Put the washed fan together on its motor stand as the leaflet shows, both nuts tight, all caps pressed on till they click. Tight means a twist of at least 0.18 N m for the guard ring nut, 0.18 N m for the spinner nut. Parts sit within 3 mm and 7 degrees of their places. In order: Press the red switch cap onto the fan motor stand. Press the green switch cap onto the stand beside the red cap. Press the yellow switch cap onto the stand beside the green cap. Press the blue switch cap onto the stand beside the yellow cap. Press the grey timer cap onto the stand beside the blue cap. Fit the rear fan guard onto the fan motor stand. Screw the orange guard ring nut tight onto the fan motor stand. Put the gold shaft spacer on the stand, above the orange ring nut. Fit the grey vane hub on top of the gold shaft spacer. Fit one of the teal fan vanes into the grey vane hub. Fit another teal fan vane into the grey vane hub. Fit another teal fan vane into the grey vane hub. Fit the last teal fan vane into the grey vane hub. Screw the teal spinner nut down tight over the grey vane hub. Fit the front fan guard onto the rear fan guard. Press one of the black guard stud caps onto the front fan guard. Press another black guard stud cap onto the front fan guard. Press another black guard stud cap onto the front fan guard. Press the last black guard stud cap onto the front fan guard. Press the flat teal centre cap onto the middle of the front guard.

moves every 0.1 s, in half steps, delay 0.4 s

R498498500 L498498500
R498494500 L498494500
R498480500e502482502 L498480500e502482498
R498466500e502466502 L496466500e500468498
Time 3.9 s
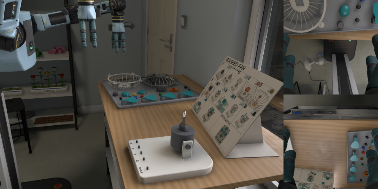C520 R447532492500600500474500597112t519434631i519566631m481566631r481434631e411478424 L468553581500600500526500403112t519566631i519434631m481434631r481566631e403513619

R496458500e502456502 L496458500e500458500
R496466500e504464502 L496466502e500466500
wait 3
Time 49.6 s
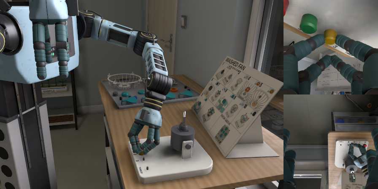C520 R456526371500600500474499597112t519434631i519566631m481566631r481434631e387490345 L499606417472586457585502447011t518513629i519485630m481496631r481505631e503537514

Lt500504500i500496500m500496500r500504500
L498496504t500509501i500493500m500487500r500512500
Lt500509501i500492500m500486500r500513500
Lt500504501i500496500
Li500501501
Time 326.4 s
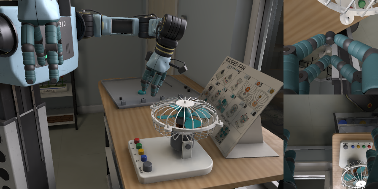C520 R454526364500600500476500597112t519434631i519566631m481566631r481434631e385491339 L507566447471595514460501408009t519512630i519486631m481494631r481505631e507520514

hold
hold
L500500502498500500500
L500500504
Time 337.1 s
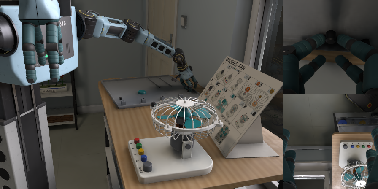C520 R454526365500600500476500597112t519434631i519566631m481566631r481434631e385491339 L572611591542588521455500589015t518516631i519485631m481485631r481515631e482528564

Lm500504500r500495500
Lm500504500r500496500
Lm500504500r500497500
Lm500504500
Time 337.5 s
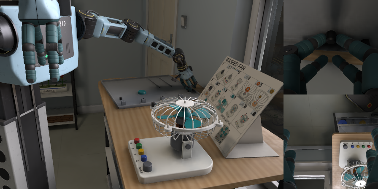C520 R454526364500600500476500597112t519434631i519566631m481566631r481434631e385491339 L572611591542588521455500589013t518515631i519486632m481489631r481509631e482528564

Lt500496499i500505499m500504498r500495498
Lt500493497i500510496m500509495r500489494
Lt500490496i500515494m500514493r500485492
Lm500513493
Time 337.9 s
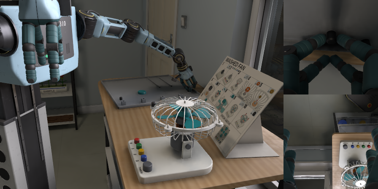C520 R454526365500600500476500597112t519434631i519566631m481566631r481434631e385491339 L572611591542588521455500589014t518516631i519486631m481492631r481506632e482528563

Lr500486493
hold
hold
hold
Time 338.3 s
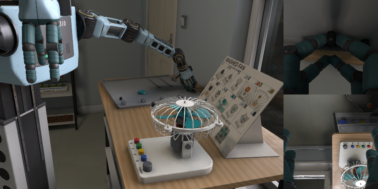C520 R454526365500600500476500597112t519434631i519566631m481566631r481434631e385491339 L572611591542588521455500589010t518514630i519488631m481493630r481505631e482528563

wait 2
L497478492500502500500
L496456480500504500500
L493436445500510500500
L491426409500516500500
L491420372500524500500
L489418348500528500500
L488418336500530500500
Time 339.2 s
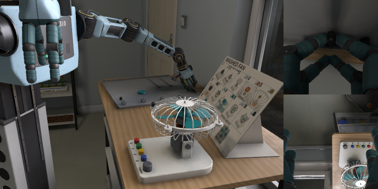C520 R454526365500600500476500597112t519434631i519566631m481566631r481434631e385491339 L572609591542588521456500590009t518514630i519488631m481493630r481504631e481527565

L489418330500532500500
L489420328498532500500
L487420326498532500500
L487420326498532500500
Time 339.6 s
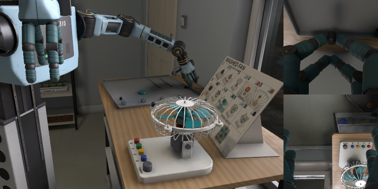C520 R454526365500600500476500597112t519434631i519566631m481566631r481434631e385491339 L571598575544588517465500594009t518514630i519488631m481493630r481504631e475522569

L485422326500532500500
L487426324500534500500
L486430322500534500500
L486436320498534500500e563492450
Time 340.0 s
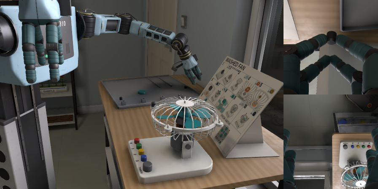C520 R454526364500600500476500597112t519434631i519566631m481566631r481434631e385490339 L570586549546588510480500598009t518514630i519488631m481493630r481504631e474520570

L486440320498534500500e568488440
L484448320498534500500e573486433
L484452318500534500500e572488421
L484460318500534500500e574490407
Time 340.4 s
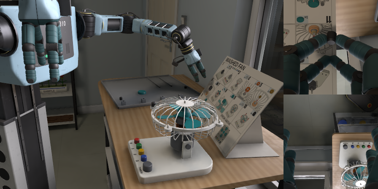C520 R454526364500600500476500597112t519434631i519566631m481566631r481434631e385491339 L568575523547588502497499600009t518514630i519488631m481493630r481504631e480520566

L484466316500534500500e570490398
L484472314498536500500e565490390
L482478313498536500500e560488379
L482480313498536500500e553490371
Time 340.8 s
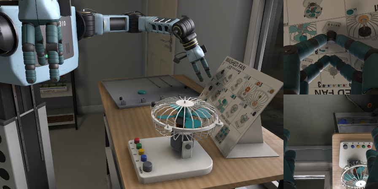C520 R454526364500600500476500597112t519434631i519566631m481566631r481434631e385491339 L566567495547588494514500599009t518514630i519488631m481493630r481504631e490518557

L482482313498536500500
L482486313498534500500
L482488315498534498500
L482494315498534498500
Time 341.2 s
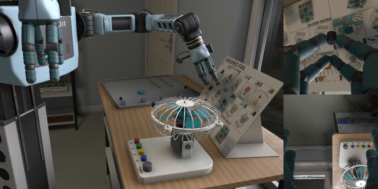C520 R454526364500600500476500597112t519434631i519566631m481566631r481434631e385491339 L564562467544588485532500595009t518514630i519488631m481493630r481504631e500517541

L484498321498534498500
L485510344498530498500i500514494
L486522376498524498500
L492538421498516498500
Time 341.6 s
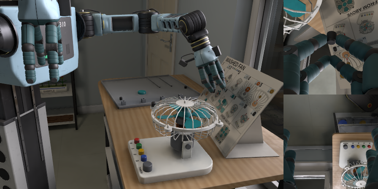C520 R454526364500600500476500597112t519434631i519566631m481566631r481434631e385491339 L562560438540589478548500588009t518514630i519488631m481493630r481504631e506515520

L496548459
L499540488
L500526500
hold
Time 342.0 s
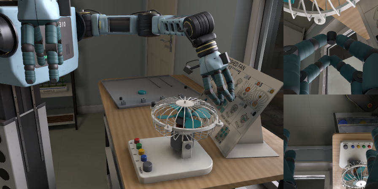C520 R454526364500600500476500597112t519434631i519566631m481566631r481434631e385491339 L559561413536589472562500579009t518514630i519488631m481493630r481504631e505516497

hold
hold
hold
hold
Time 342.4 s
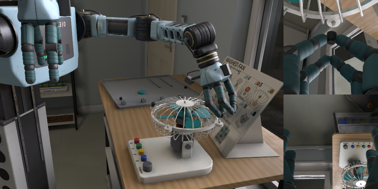C520 R454526364500600500476500597112t519434631i519566631m481566631r481434631e385491339 L559567407536588470565500576009t518514630i519488630m481493630r481504631e504519492

hold
L499500506
L499500508
hold
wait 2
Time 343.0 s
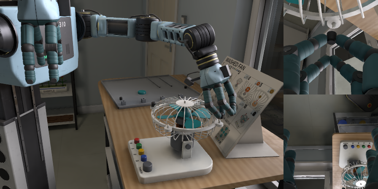C520 R454526364500600500476500597112t519434631i519566631m481566631r481434631e385491339 L559567407536588470565500576009t518514630i519488630m481493630r481504631e504520493

hold
L499502508496500502500
L499506512492500503500
L499510512
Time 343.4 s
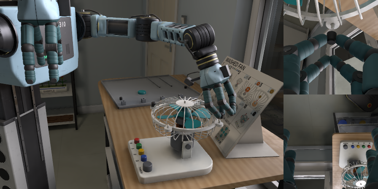C520 R454526364500600500476500597112t519434631i519566631m481566631r481434631e385491339 L559568408536588470565500576009t518514630i519488630m481493630r481504631e504520493

L499512510494500503500
L497512506
L498514504
hold
Lt500493498i500515493
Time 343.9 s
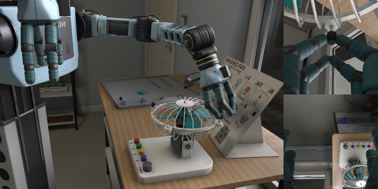C520 R454526364500600501476499597112t519434631i519566631m481566631r481434631e385491339 L559568409535588467565503576009t518514630i519488630m481493630r481504631e505521495

hold
hold
hold
L500502504t501485493i500524487m500523486r500476485
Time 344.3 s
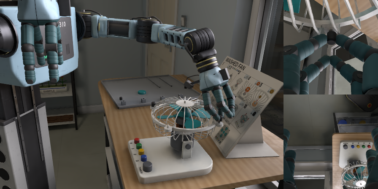C520 R454526364500600500476500597112t519434631i519566631m481566631r481434631e385491339 L559570409534588466565504576009t518514630i519488630m481493630r481504631e505522496

L500506504t501476487i500535476m500534475r500465473
L500508504t500473485i500538471m500537470r500462468
L498512504
L498514504i500538470
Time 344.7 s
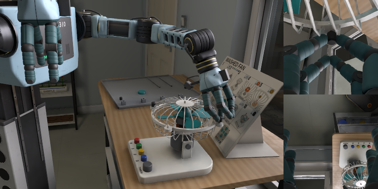C520 R454526364500600500476500597112t519434631i519566631m481566631r481434631e385491339 L559571409534588466565504576009t518514631i519489630m481493630r481504631e505522496

L498516504t500475486
L500516504
hold
L502502504
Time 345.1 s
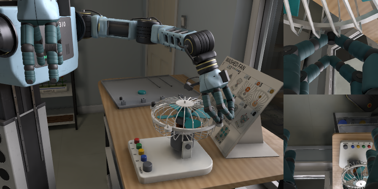C520 R454526364500600500476500597112t519434631i519566631m481566631r481434631e385491339 L559572409534588466565504576007t518512630i519489630m481494630r481503630e505522496

L500492504
L500490504
hold
L500492504
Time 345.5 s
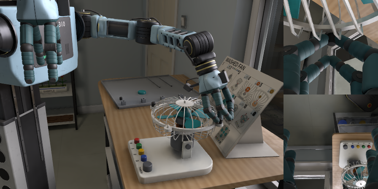C520 R454526364500600500476500597112t519434631i519566631m481566631r481434631e385491339 L559572409534588466565504576006t518512630i519490629m481494630r481503630e505523496

hold
hold
hold
Lt500481490i500530480m500530479r500470478
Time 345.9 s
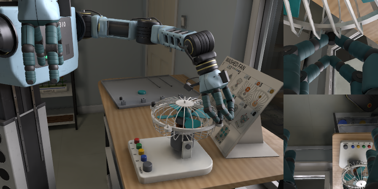C520 R454526364500600500476499597112t519434631i519566631m481566631r481434631e385491339 L559572409534588466565504576006t518512630i519490629m481494630r481503630e505523496

Lt500493497i500511495m500511494r500489494
Lt500501500i500499500m500499500r500501500
Lt500503500i500497500m500497500r500503500
Lt500505500i500496500m500495500r500505500
Lt500508501i500494500m500490500r500513500
Lt500506501i500493500
Lt500502501i500497500m500492500r500510500
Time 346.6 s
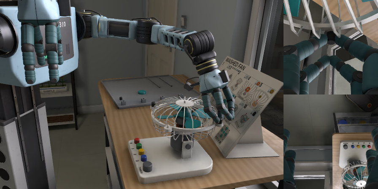C520 R454526364500600500476500597112t519434631i519566631m481566631r481434631e385491339 L559572409534588466565504576009t518513630i519488630m481493630r481504631e505522496

L498496502
L498472504
L497446506
L490426515500506500500
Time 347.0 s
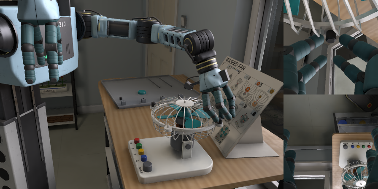C520 R454526364500600500476500597112t519434631i519566631m481566631r481434631e385491339 L559571409534588466565504576022t518520631i519482630m481485631r481514631e505522496

L481422532500512500500
L459434564500528500500i500500501
L440452597500540500500
L421474625502552500500e500500657
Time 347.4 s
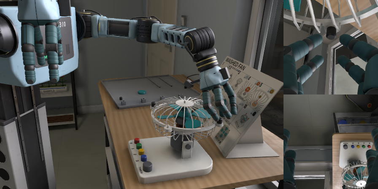C520 R454526364500600500476500597112t519434631i519566631m481566631r481434631e385491339 L559568409534588466565504576023t518520631i519481630m481481630r481519631e505521496

L411488642502560500500e487506670
L405502649502564500500m500500501e469510672
L403510651502566500500
L403514651502566502500
